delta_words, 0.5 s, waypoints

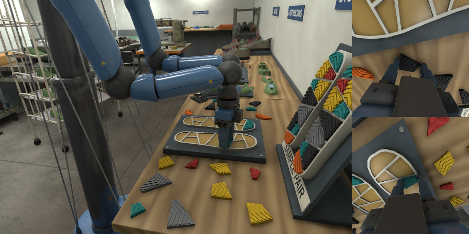R 146 394 666, 0 100 0, -51 0 -86, 40. L 214 423 957, 0 100 0, -79 0 61, 58. Base. Camera 432, -2 41 91, 100 5 0

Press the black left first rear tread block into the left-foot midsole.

R left 4 down 23 near 2 close 12 L right 1 up 1 close 13 B500500500
